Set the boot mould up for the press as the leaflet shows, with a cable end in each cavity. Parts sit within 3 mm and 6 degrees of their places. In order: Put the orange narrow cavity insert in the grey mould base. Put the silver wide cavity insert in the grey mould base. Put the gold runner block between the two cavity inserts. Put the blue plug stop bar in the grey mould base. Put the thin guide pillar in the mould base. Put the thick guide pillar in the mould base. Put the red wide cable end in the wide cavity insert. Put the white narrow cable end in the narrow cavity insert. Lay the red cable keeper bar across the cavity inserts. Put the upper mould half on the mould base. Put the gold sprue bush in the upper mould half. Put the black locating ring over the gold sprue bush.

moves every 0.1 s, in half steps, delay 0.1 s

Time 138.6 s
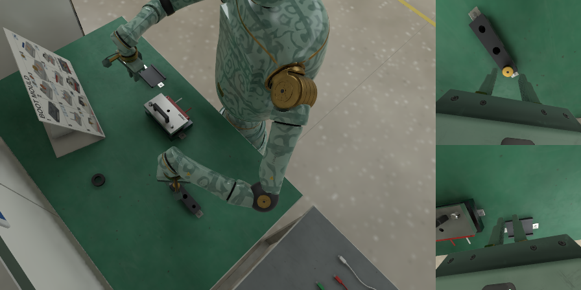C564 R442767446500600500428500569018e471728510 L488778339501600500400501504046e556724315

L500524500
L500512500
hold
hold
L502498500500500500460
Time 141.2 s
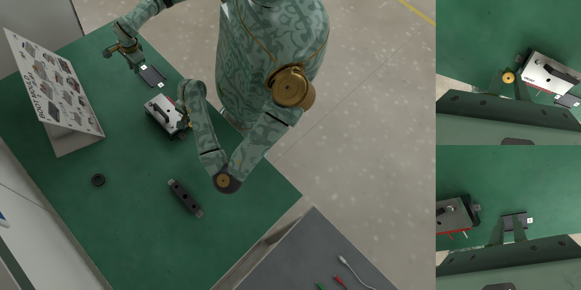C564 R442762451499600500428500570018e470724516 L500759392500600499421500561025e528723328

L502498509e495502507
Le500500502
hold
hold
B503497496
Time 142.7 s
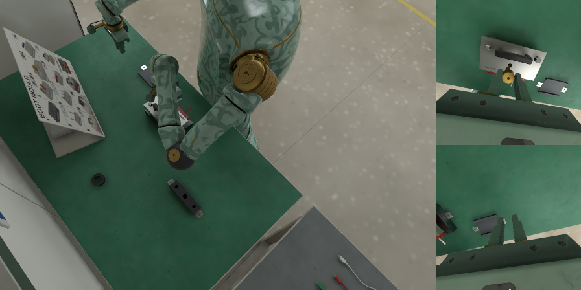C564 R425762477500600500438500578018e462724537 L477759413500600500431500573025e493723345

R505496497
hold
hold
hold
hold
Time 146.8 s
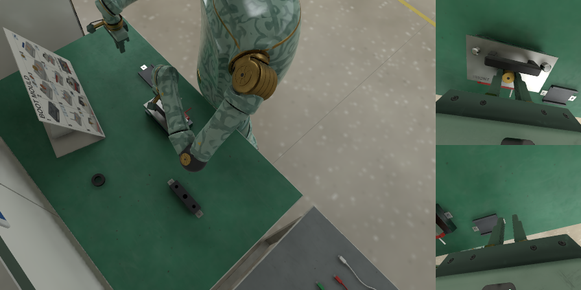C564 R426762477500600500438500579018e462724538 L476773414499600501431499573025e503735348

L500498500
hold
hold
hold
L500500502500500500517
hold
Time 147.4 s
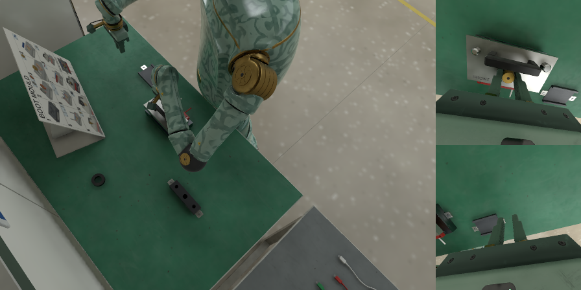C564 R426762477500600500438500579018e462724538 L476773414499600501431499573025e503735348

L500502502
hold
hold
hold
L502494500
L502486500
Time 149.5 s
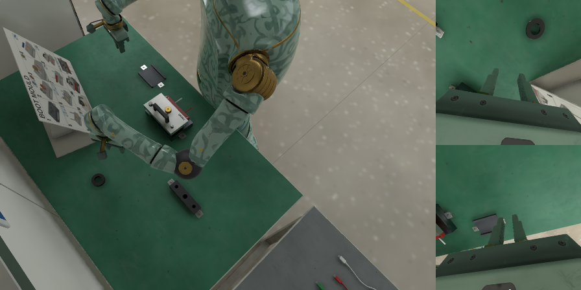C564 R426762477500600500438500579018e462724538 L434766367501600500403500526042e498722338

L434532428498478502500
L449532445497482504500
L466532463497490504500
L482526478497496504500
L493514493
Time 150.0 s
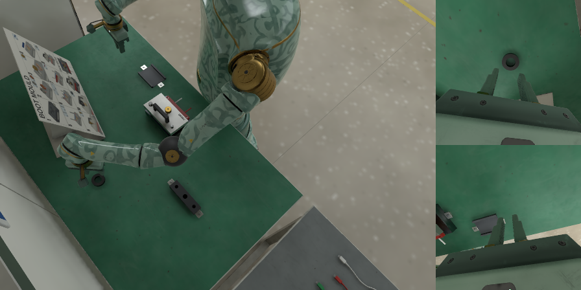C564 R426762477500600500438500579018e462724538 L416776346501600501400501504042e488718347

hold
hold
L500500500
hold
hold
hold
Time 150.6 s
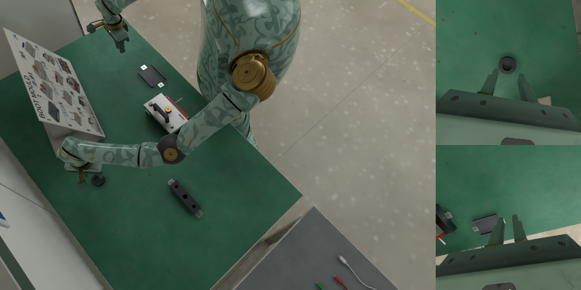C564 R426762477500600500438500579018e462724538 L415777345500600500400500504042e487718348

L502502500500500500530
L502506500
L502520498
L502534498
L502544498
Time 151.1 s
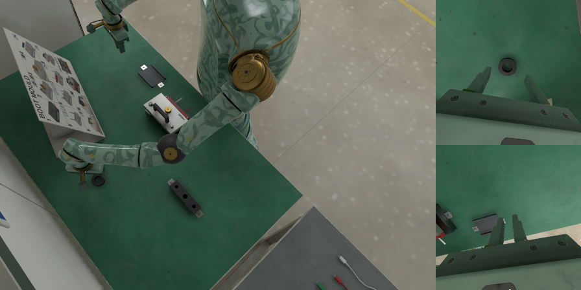C564 R426762477500600500438500579018e462724538 L415781345500600500400500504072e487718348

L502546498
L502538498
L500526500
L500512500
hold
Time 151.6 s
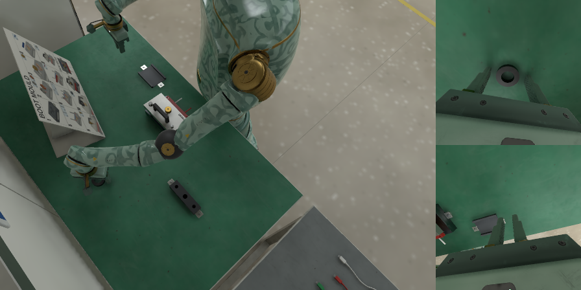C564 R426762477500600500438500579018e462724538 L415791345500600500400500504072e485720352

L500498500500498500500
hold
hold
L502500500500500500460
L502500500500500500460
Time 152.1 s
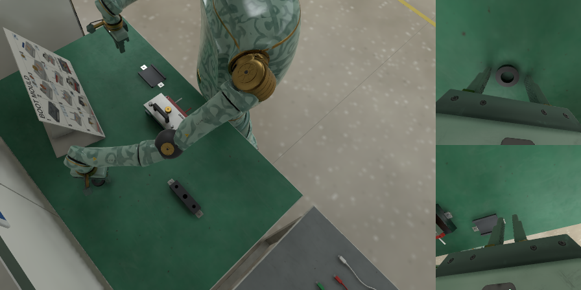C564 R426762477500600500438500579018e462724538 L415791345500600500400500503072e485720353

L500500500500500500460
L500498500500500500490
L500496500500500500490
L500490500500500500490
L502478502
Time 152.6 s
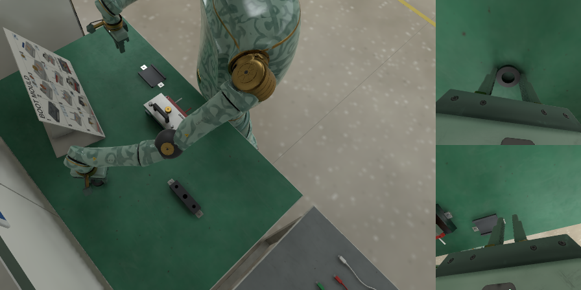C564 R426762477500600500438500579018e462724538 L415791345501600500400501503047e485720353

L512464512500504500500
L524454525500508500500
L542450547500514500500
L560452567500522498500
L573456577500526498500
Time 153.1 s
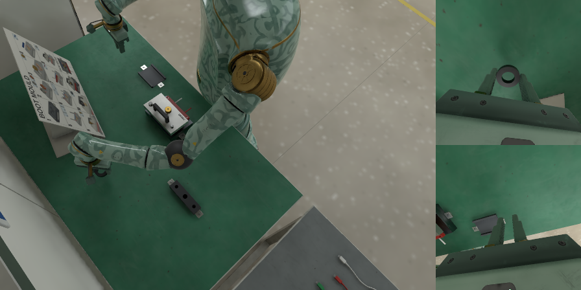C564 R426762477500600500438500579018e462724538 L421780353499600499401499511047e493723346

L576460582503526496500
L579462587503526496500
L579462587501528496500
L579462587500528498500
L579462587500526498500
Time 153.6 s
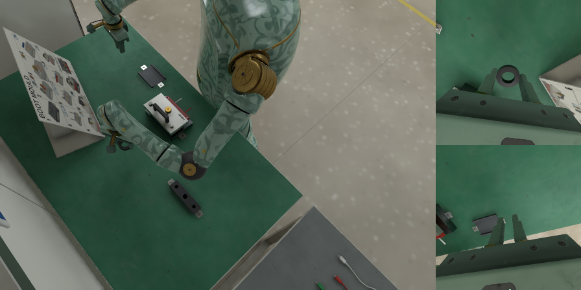C564 R426762477500600500438500579018e462724538 L442769375499600499407499536047e503726338

L579462587501526496500
L579462587503528496500
L577462586502528498500
L579466587500526498500
L578480582500524498500e463494536
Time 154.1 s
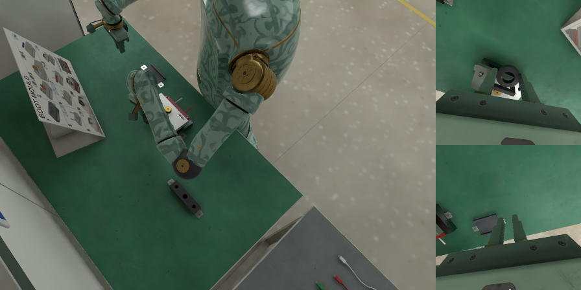C564 R426762477500600500438500579018e462724538 L463759399499600500419499558047e499722338

L571500577500524498500e471512543
L554526559500522498500e492532541
L534544537500518498500
L519546518
L509534508500504500500
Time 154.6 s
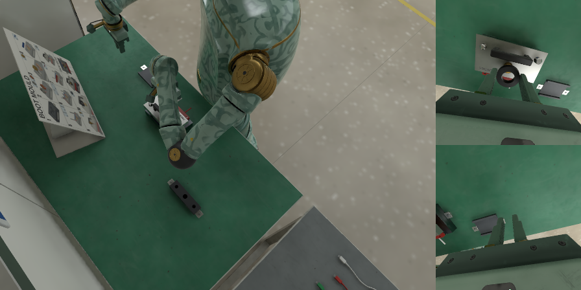C564 R426762477500600500438500579018e462724538 L477764415500600499431501573047e495727347

L504518503
hold
hold
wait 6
L498500498
L497502495502500500500
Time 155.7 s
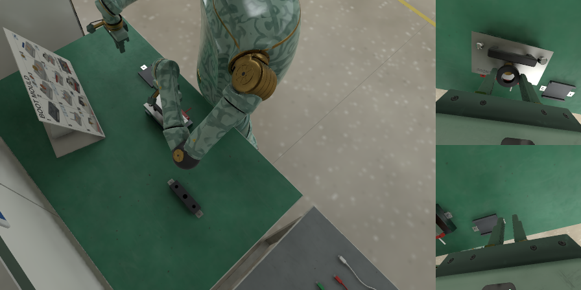C564 R426762477500600500438500579018e462724538 L478768415500600499432500573047e498731349

L495502493
L495502493502500502500
L497504495
L500504498
L500504500
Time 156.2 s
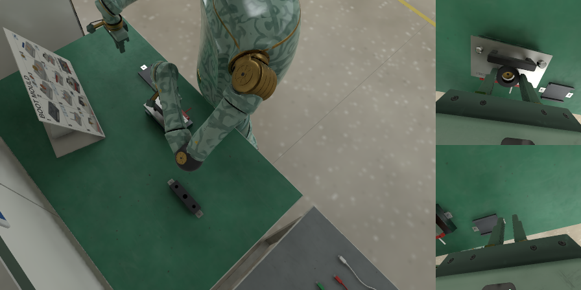C564 R426762477500600500438500579018e462724538 L476769414499600501432499573047e500732348

L500506500
L502506500
L502508500
L500508500
L500508500
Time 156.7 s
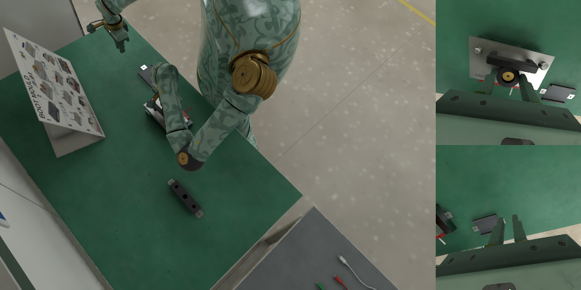C564 R426762477500600500438500579018e462724538 L476771414499600500432499573047e502733348

L500508500
L500508500
L500506500
hold
hold
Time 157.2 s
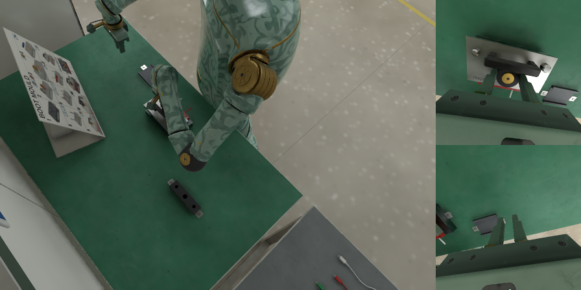C564 R426762477500600500438500579018e462724538 L476773414499600500432499573047e503735348

L500498500
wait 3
L500500500500500500513
hold
hold
L502500500
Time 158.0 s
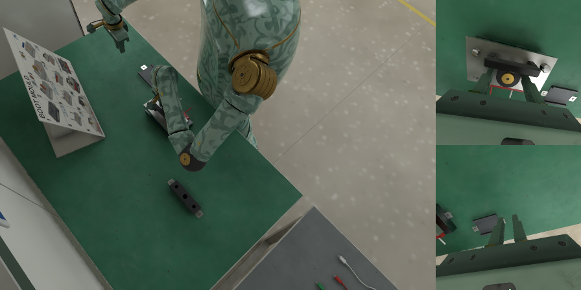C564 R426762477500600500438500579018e462724538 L476773414499600500432499573060e503735348

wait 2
L500494500
L500482500
L501468496
L502454490
L503448472
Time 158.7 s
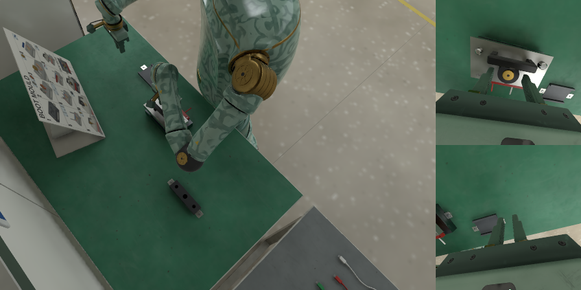C564 R426762477500600500438500579018e462724538 L476768413499600501432499573060e501732347

L505450442e506458446
L506460416e538464428
L508476396e570472422
L510492388
L509500390
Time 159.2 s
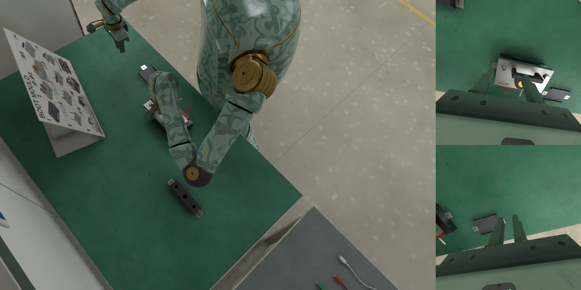C564 R426762477500600500438500579018e462724538 L478758393499600501432498573060e507722332

L507502400
L507502414
L507502432e560480473
L504502448500498500500e544486482
L503500466
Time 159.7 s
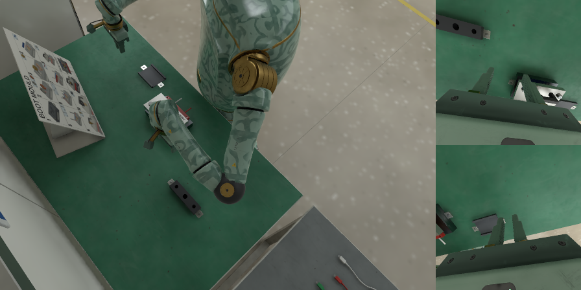C564 R426762477500600500438500579018e462724538 L480758370499600500432499574060e529715318

L501500484
hold
hold
hold
hold
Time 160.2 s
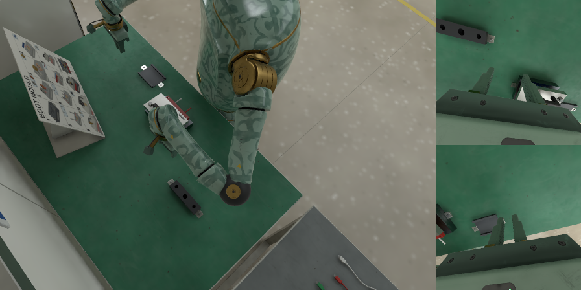C564 R426762477500600500438500579018e462724538 L480759366499600501432499573060e533713316

hold
hold
hold
hold
hold
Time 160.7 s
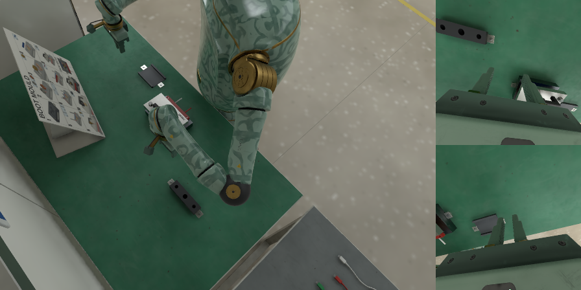C564 R426762477500600500438500579018e462724538 L480759366499600500432499573060e533713316

done
